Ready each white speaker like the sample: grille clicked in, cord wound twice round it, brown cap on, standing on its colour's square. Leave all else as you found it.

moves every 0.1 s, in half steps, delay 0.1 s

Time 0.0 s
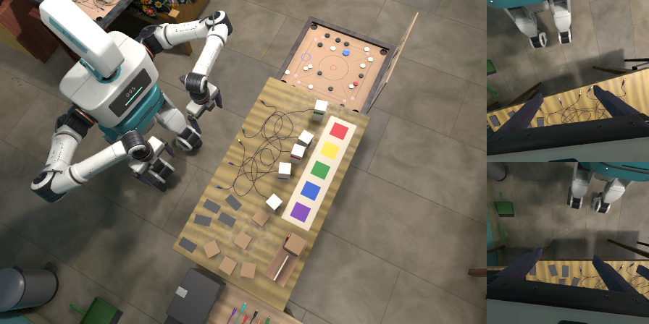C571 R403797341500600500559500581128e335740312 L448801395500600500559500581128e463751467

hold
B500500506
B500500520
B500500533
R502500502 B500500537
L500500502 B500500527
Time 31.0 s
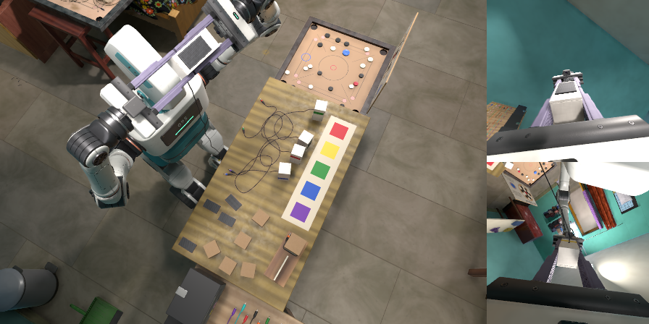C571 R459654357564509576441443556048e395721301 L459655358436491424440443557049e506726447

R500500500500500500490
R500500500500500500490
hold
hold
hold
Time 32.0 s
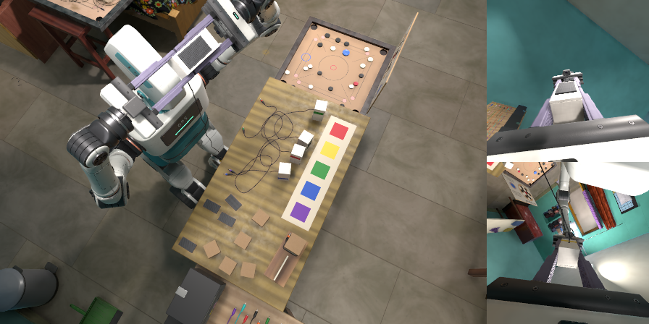C571 R459654357564509576441443556048e395721301 L459655358436491424440443557049e506726447

L498498502500500500500
hold
hold
L502502498
R500498500502500502500 L504502502500500500540
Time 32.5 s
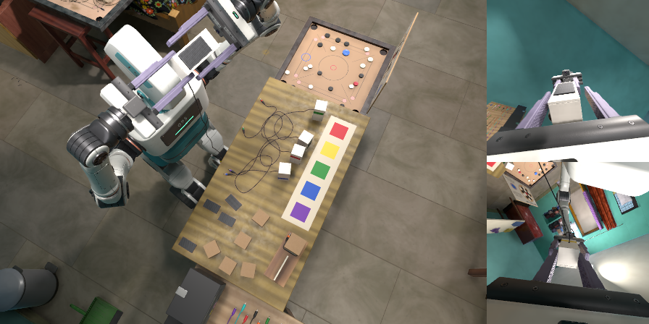C571 R459654357564509576441443557048e395720301 L459654358436491424440443557084e506726447

R500498500509502509500 L518504521500500500540
R500498500522504522500 L535504542500500500522
R500498502539506543500 L548506557
R500498500555508562500 L553506560
R498498500564508574500e482494499 L548506557
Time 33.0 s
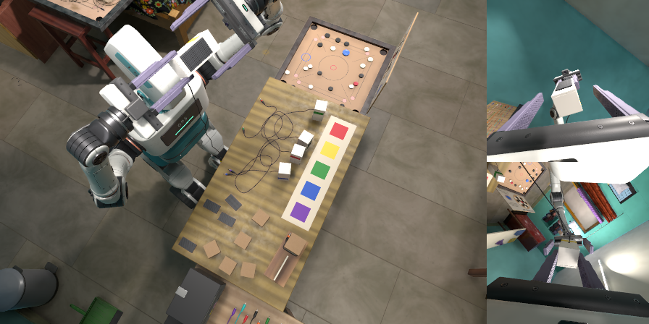C571 R459655357564509576455424547048e394720301 L466655366436491424441443557127e508729452

R498498498570510579500 L535506546500500498500
R498498498572510581500 L518502525493500490500
R498498500572510583500 L504500506482498479500
R500498498572510583500 L500502498467496460500
R500498500572510581500 L500500498454494443500e501502492
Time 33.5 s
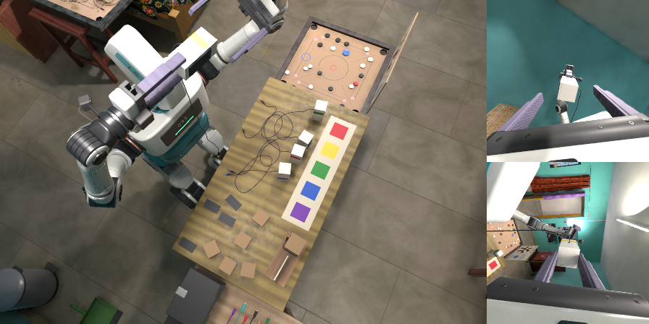C571 R459654357564509576528405488048e390719301 L474656376436491424436452560127e510732455

R500498500570510581500 L500500498443492432500
R500498500570510583500 L498500500436492426500
R500498500572510583500 L500500500434492425500
R500498500572510581500e480496499 L500500500434490425500
R498500500572510581500 L500500500436490422500
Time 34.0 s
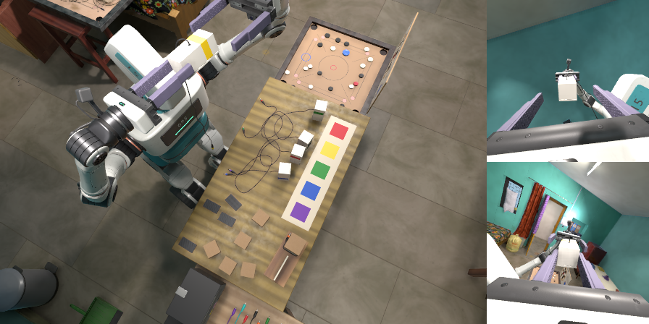C571 R459654357564509576577487437048e386717301 L474656376436490424428542556127e512734451

R498498500572510583500 L498500500436490422500
R500498500570510583500 L498498500434492425500
R502498500570510583500 L502500500434492423500e505504486
R502500500570512583500 L500500500434490423500
R498498500570512583500 L498500500436490424500
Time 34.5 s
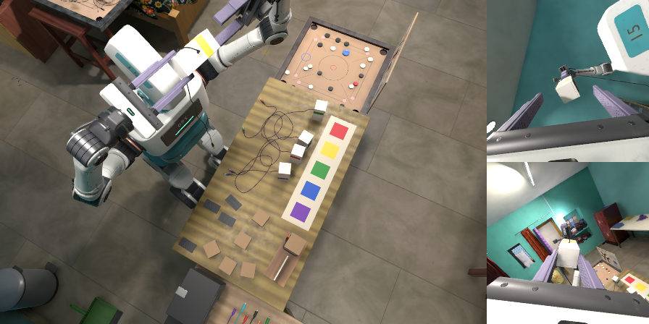C571 R459654357564509576542579455048e382715302 L474656376436491424481598504127e514735446

R498498500572510581500 L498500500436492422500
R500498500572510581500 L500500500436492424500
R502500498566510577500e483492509 L500500498441492432500
R500498500557508568500 L500500500450492442500
R498498500544506549500 L500500502465494456500
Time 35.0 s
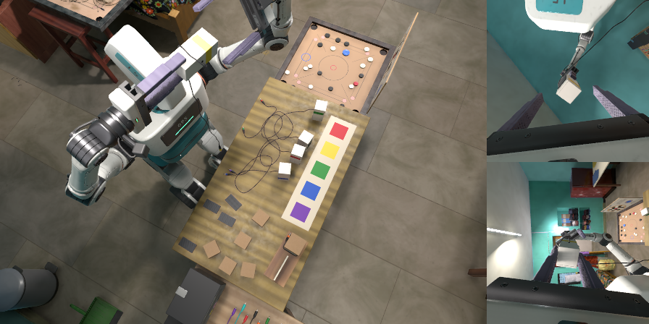C571 R459654357564509576474596510048e379714304 L474656375436491424542578455127e515736441

R500500500526504530500 L498500498478496474500
R500498500513502513500 L489498489
R500498500 L482498479498500498500
L480498477
L482498479
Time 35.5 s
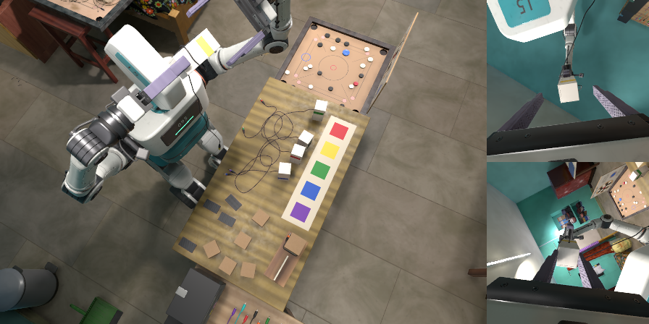C571 R459654357564509576451581531048e378713304 L472656373436491424559557443127e514736437

L489498487
hold
hold
hold
hold
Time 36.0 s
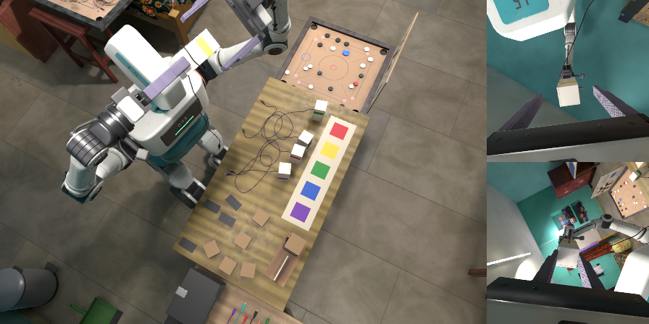C571 R459654357564509576451581531048e378713304 L470656370436491424559557443127e514736436

hold
hold
hold
hold
hold
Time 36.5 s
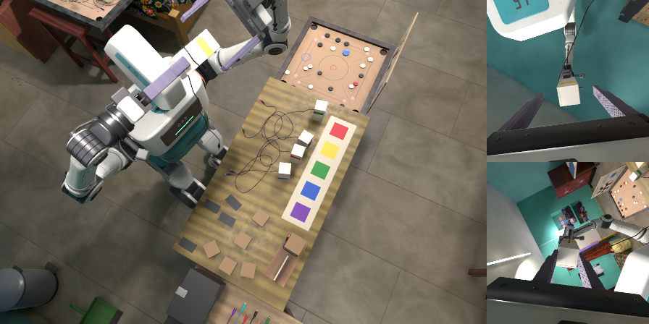C571 R459654357564509576451581531048e378713304 L470656370436491424559557443127e514736436

hold
hold
L500500502
L502502504500500500460
L500502502500500500460
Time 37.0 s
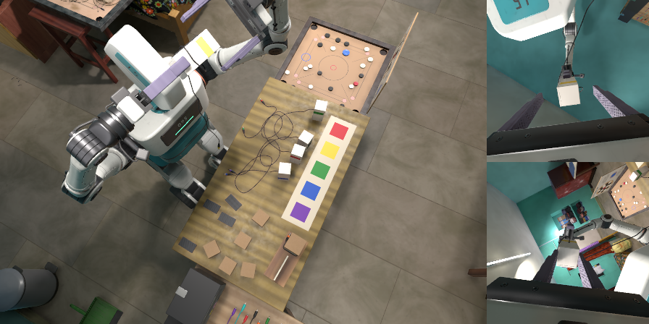C571 R459654357564509576451581531048e378713304 L470656370436491424559557443127e514736436

L500500500500500500460
hold
L500500500500500500460
L500500500500500500460
L500500500500500500460
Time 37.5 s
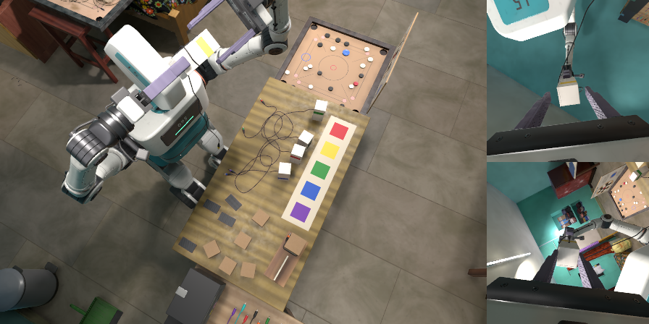C571 R459654357564509576451582531048e378713304 L470656371436491424559557443087e514736436

L500500500500500500460
L498500500500500500460
L500500500500500500460
L498500502500500500460
L498500502500500500490
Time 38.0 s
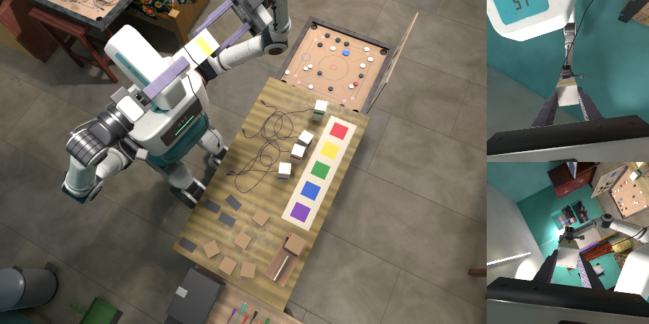C571 R459654357564509576451582531048e378713304 L470656371436491424559557443048e514736436

L498500502500500500490
L498498500500502500490
hold
L498500502
L498500502
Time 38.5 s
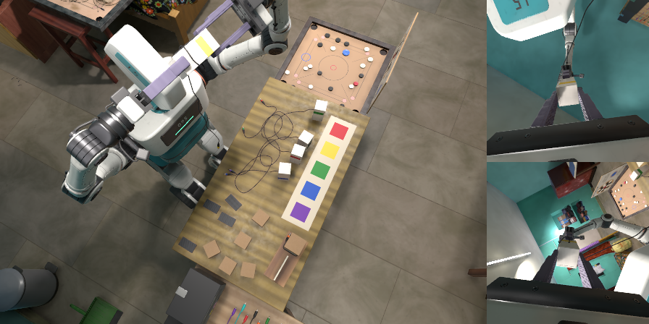C571 R459654357564509576451581531048e378713304 L470656370436491424559557444048e514736436

hold
hold
hold
R500500500500502500535
hold
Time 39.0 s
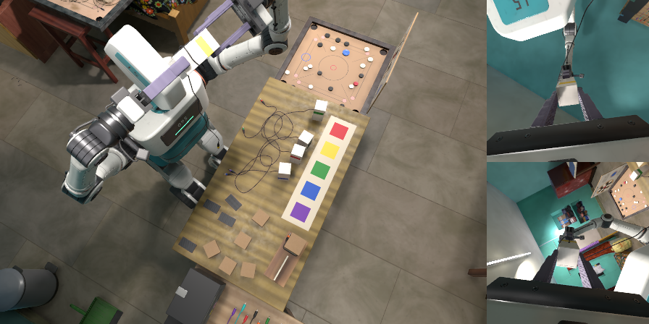C571 R459654357564509576451581531048e377713304 L470656371436491424559557444048e514736436

hold
hold
R502500498500500500500
hold
R498500502
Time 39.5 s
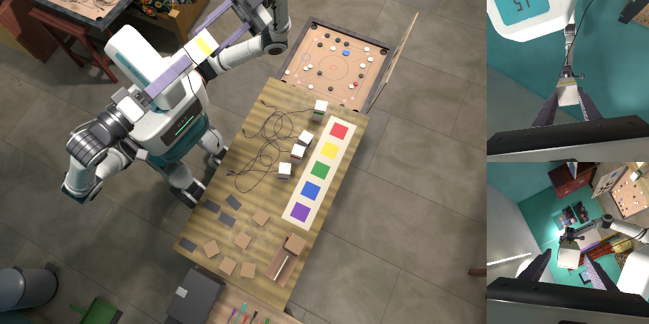C571 R459654357564509576451581532083e377713304 L470656371435491424559557443048e514736436

hold
R498498502496500494540 L500498500502500506500
R500500500487498485540 L502498500511500515500
R500500500472496468540 L502498500526504532500e499498516
R500500500454494447540 L500498500544506553500
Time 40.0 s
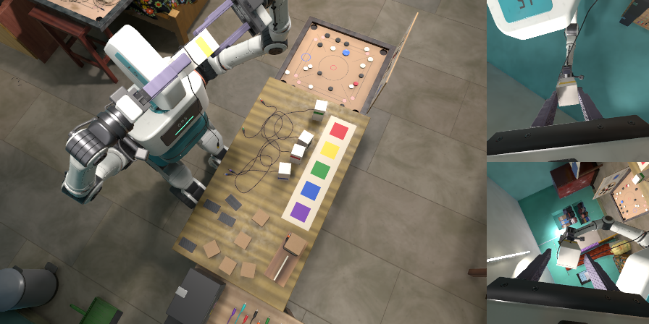C571 R459654357564509576456585527087e378713304 L470656371436491424556562446048e514736437

R500500502443492432500 L500498500557508570500
R500500500434490423500 L500498502566510579500
R500500500430490419500 L500500500568510583500
R500500500430490417500 L500498500568508583500
R500500502430490417500e508506495 L500498500570510583500
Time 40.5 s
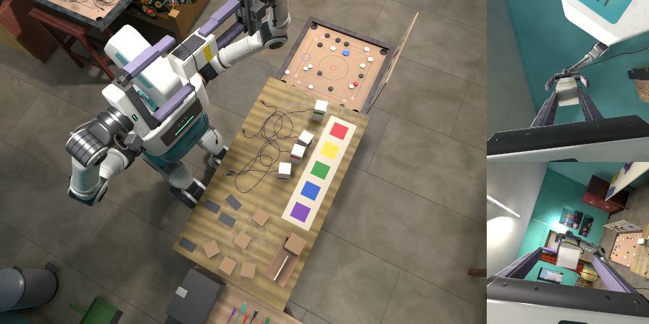C571 R459654357564509576518595474127e381715303 L470656371436491424497600491048e513735442

R500500500430490417500 L498498500570510583500
R500500500430490417500 L500498500570510583500e492494527
R500500500430490417500 L500498502568510583500
R500500500430490417500 L502498502570508585500
R500500500430490417500 L500500500570508585500
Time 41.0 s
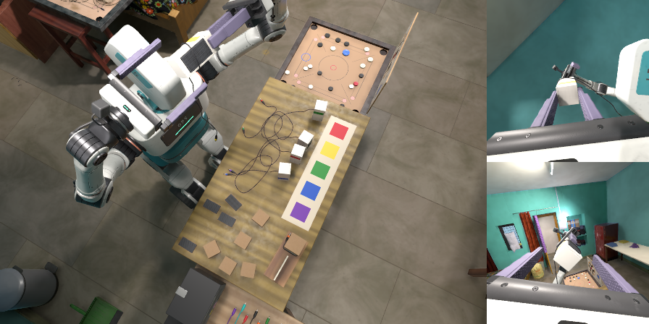C571 R459654357564509576575511435127e386717301 L470656371436491424429545555048e511732449

R500500500430490417500 L498498500568510583500
R500500500430490419500 L500500500570510583500
R500500500430490419500 L500498500570510583500e488490523
R500500500430490417500 L500498500570510583500
R500500502430490417500e508502499 L500498500570508583500
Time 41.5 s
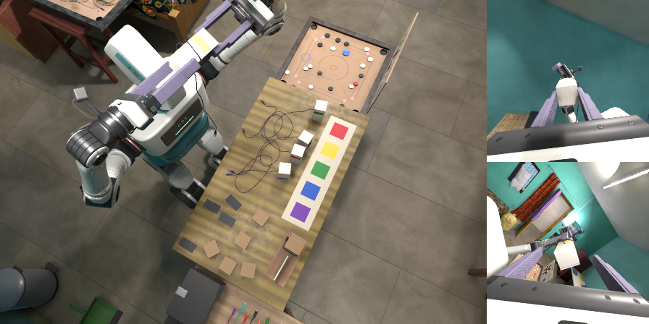C571 R459654357564509576550420467127e390719301 L470656371435491424439445558048e508729454

R500500500430490417500 L500498500570508583500
R498500500430490417500 L500498502568510583500
R500500500428490417500 L500500500570510585500
R500500500430492421500 L500500500568508581500
R500500502436492424500 L498498502564508576500e485490517
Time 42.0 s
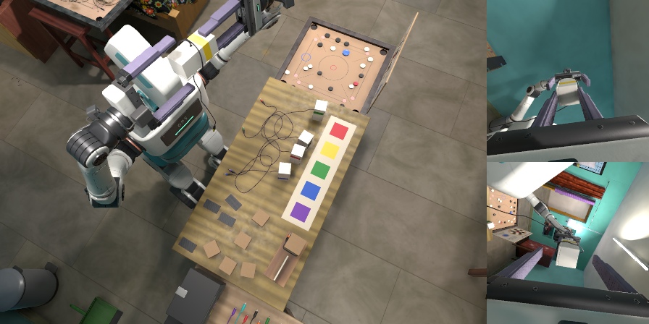C571 R459654357564509576482405526127e393720301 L470656371436491424502400510048e506728458

R498500500449492440500 L500498500551508562500
R500500498465494458500 L500498500533504542500
R502500500480498477500 L502498500520502523500
hold
R498500502498500498500
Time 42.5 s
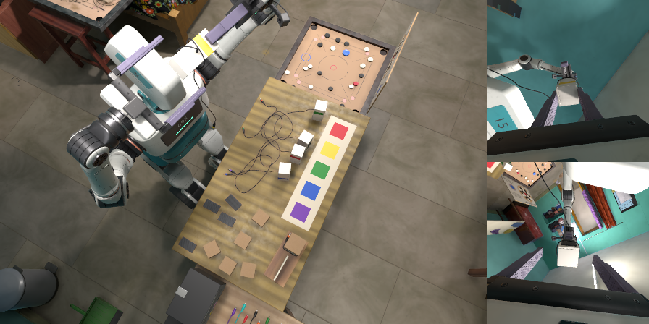C571 R459654357564509576441442556127e395720301 L470656371436492424548418469048e504726460

hold
hold
L498500500498500502500
hold
hold
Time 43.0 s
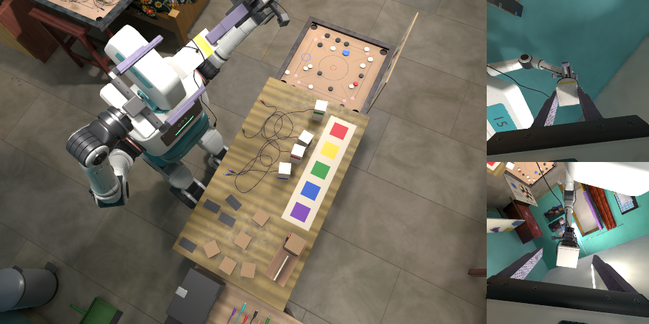C571 R459654357564509576441443557127e395720301 L470656371436491424548418469048e504726460

hold
L500498500500500500500
hold
hold
hold
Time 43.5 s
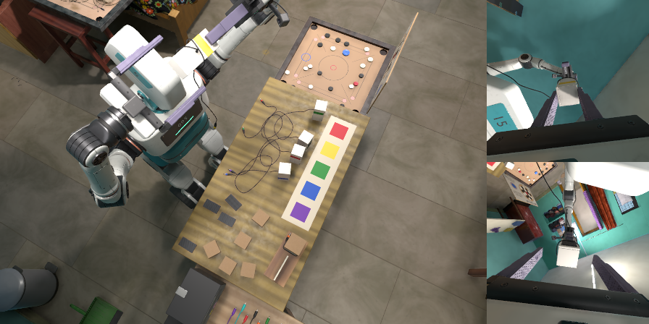C571 R459654357564509576441443557127e395720301 L470656371436492424548418468048e504726460

R500500500500500500460
R500500500500500500460
R500500500500500500460
R500500500500500500460
R500500500500500500460
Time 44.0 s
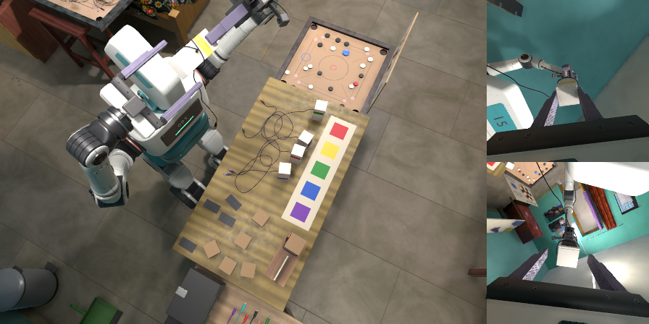C571 R459654357564509576441443557091e395720301 L470656371436492424548418468048e504726460

R500500500500500500460
R500500500500500500460
R500500500500500500490
R500500500500500500490
R500500500500500500490
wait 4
L500498500498500500535
hold
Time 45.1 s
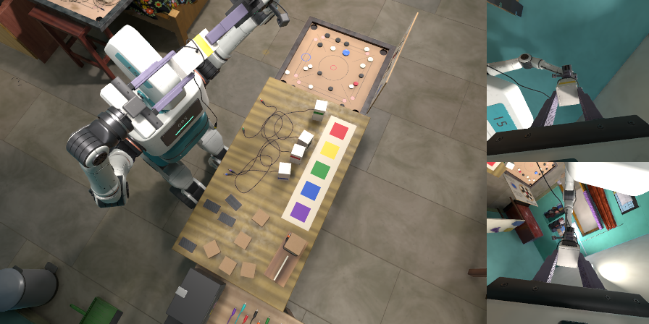C571 R459654357564509576441443557048e395720301 L470656371436491424548418469048e504726460

hold
L500500500
hold
hold
R498496500502500498500 L500498500502500500540
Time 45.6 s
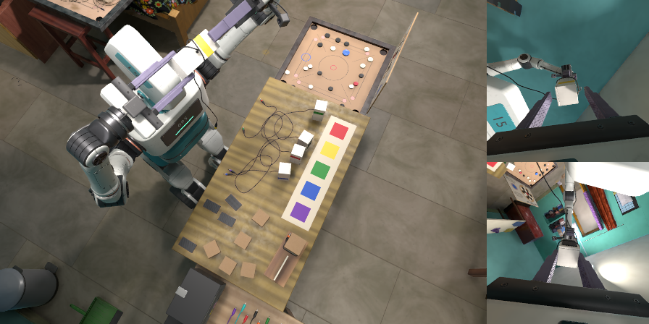C571 R459655357564510576441443557048e395720301 L470656371436491424548418469083e504726460

R498492500504500498500 L500494500504500498540
R500488500506500496500 L498488500504500496522
R500484500508500493500 L498482498506500496500
R500484498508500493500 L500480498508500495500
R498484498508500493500 L500482498508500495500
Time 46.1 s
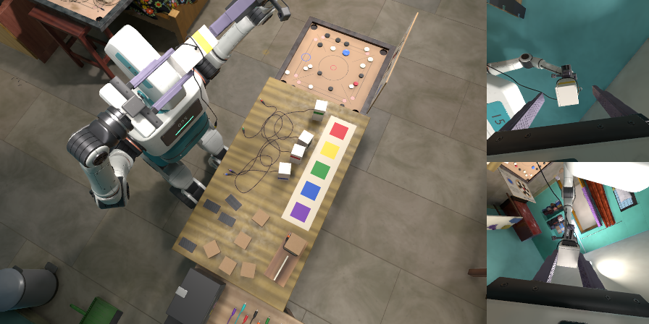C571 R459652357564505576439443555048e395721301 L470653371436496424546418466127e501722457

R498488500510500501500 L500486500499500490500
R500494500515500511500 L498494502489500483500
R500496500526500528500 L500498502472500468500
R500498500544500547500 L502500500454500449500
R500498500557500564500 L500500500441498432500
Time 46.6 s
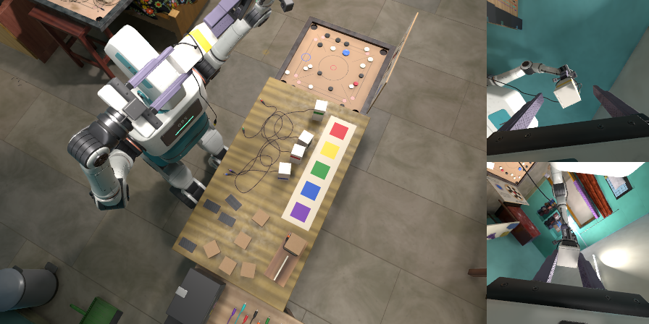C571 R459650357564501577449426544048e395722300 L470650371435499424528407477127e498718452

R500500500564500574500e482494497 L498500500434498423500e506504498
R500498502566500577500 L498500500432500419500
R498498500568502577500 L500500500430500417500
R500498498568502579500 L502500498430498417500
R500500498570500579500 L500500500430498417500
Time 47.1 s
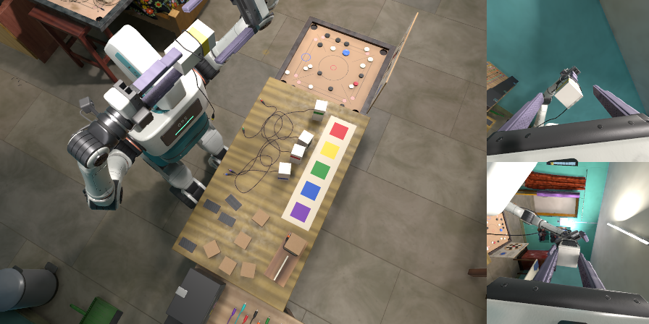C571 R459650357565501576523405482048e390720299 L470650371436499423450425543127e501720449

R500498502570500579500 L498500500432500421500
R500498500568500579500 L498500500436500426500e506504494
R500498500568500579500 L500500500449500440500
R500498500570502579500 L500498502465500460500
R498498500568502579500 L500500500480500479500
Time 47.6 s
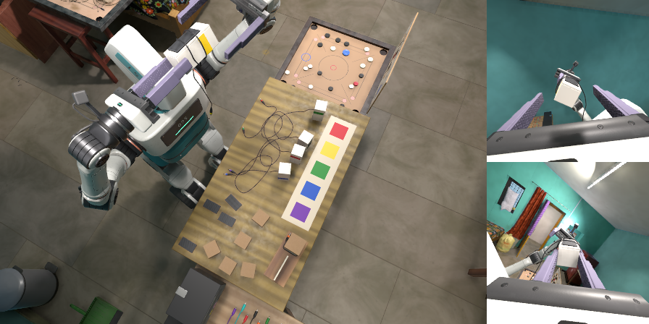C571 R459650357564501577572464440048e388719299 L470650371436499423424492564127e502721447

R500498500568502579500e478492504 L500500500493500490500
R500498500570502579500
R498498500570502577500
R500500500568500577500
R500500500568500579500
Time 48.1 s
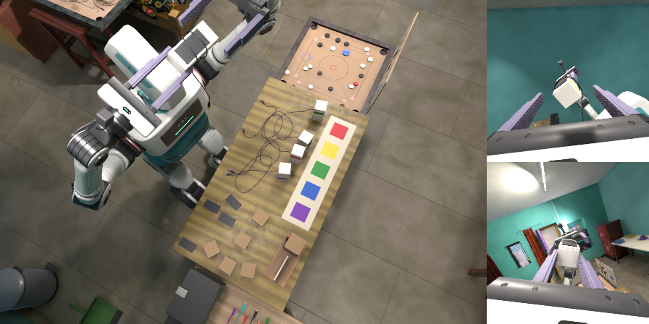C571 R459650357565500576561559448048e382717300 L470650371436500423423500564127e502721446

R500498500568500579500
R498498500570500579500
R500498500570502579500e480488507
R500498500568502579500
R498498500568500579500
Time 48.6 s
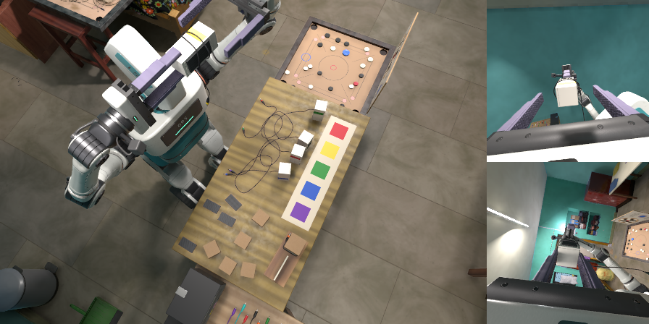C571 R459650357565501576495600504048e379715302 L470650370436500424424500564127e502721446

R500500500568500579500
R502498498568500579500
R500498500568502579500
R500500502566502575500
R498498500561500568500
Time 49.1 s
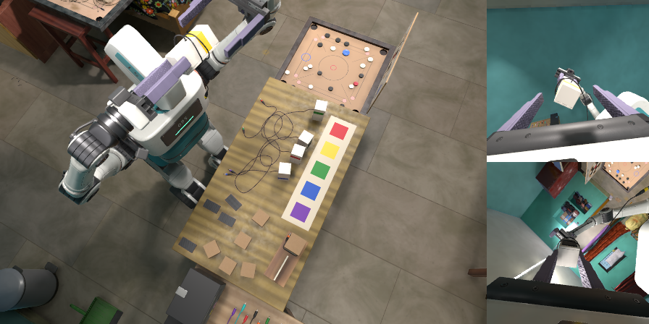C571 R459650357565501576433549556048e375713304 L470650371436500424424500564127e502721446

R500498498550500555500e489490509
R500498498533500538500
R498498502518500521500
hold
R500498500502500500500
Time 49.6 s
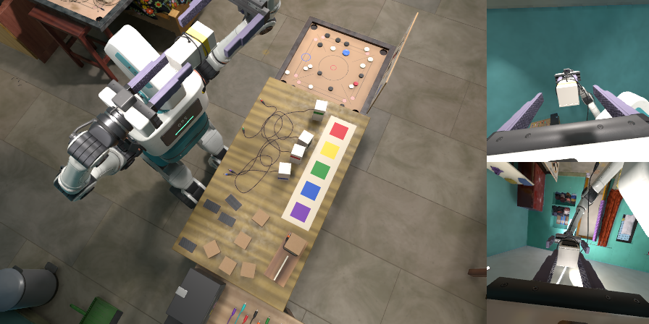C571 R459650357564501577423500564048e373712306 L470650371436499424424500564127e502721446

hold
hold
hold
hold
R500500500502500500500
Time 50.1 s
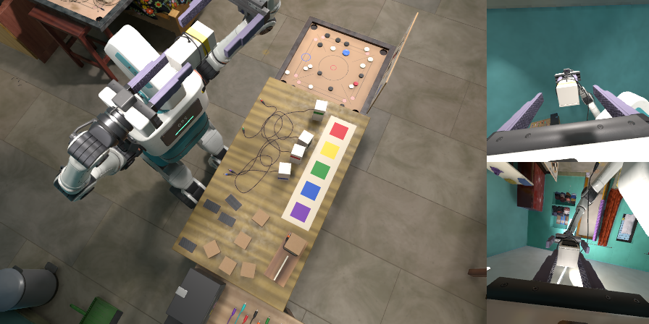C571 R459650357564501577423500564048e373712306 L470650371436500423423500564127e502721446

hold
hold
L498500500498500502500
L498500498
L493502490492500507500
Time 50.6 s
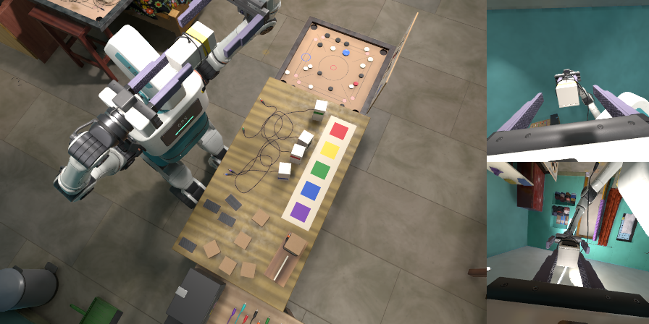C571 R459650357564501577423500564048e373712306 L470651371436498423423500564127e503722446

L485502483485500513500
L480504477479500518500
L478504474476500522500
L476504472474500522500
L476502474474502522500
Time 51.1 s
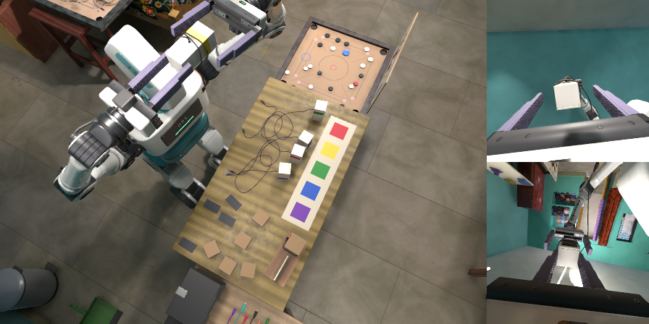C571 R459650357564501577423500564048e373712306 L465651364438473426423500564127e513735451

L476502476474502522500
R500498500 L478504476475500520500
L485504481483500515500
L489500489489500511500
hold
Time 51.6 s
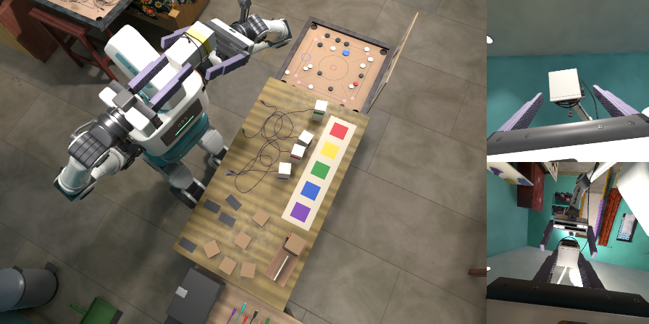C571 R459650357564501577423500564048e373712306 L460652359444451433423500564127e518743448

hold
hold
L500500500500500500460
L500500500500500500460
L498502500500500500460
L500500500500500500460
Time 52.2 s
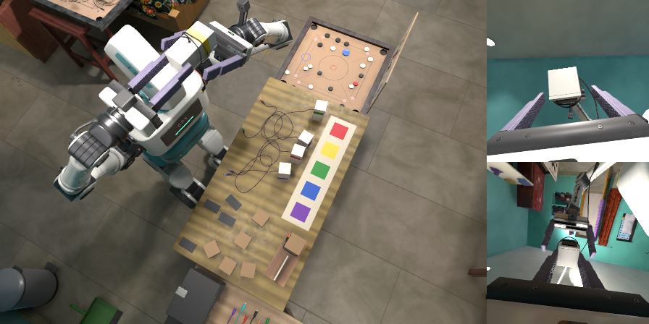C571 R459650357564501577423500564048e373712306 L460652358445449434423500564108e518743447

L500500500500500500460
L500500500500500500460
L500500500500500500460
L500500500500500500490
L500500502500500500490
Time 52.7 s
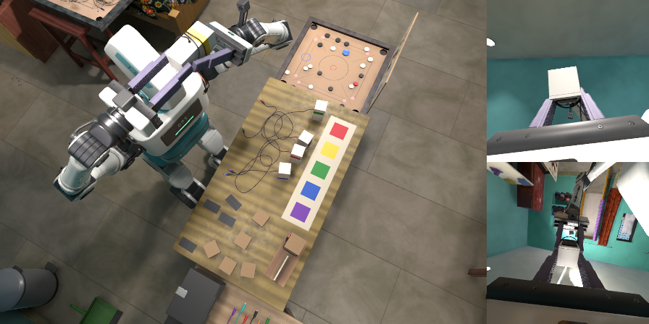C571 R459650357564500577423500564048e373712306 L460652358445449434423500564052e518744447

L500500502500500500490
L500500500500500500490
L498500500500502500490
L498500502500502500490
L500500502500500500490
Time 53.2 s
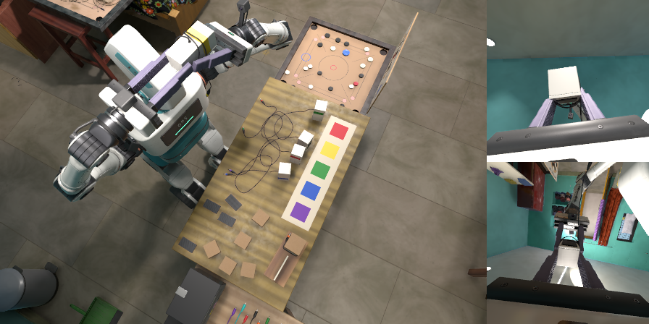C571 R459650357565500576424500565048e373712306 L460652358445449434423500564052e518744447

L500500502500500500490
L500500500500502500490
L500500500
hold
L498500502
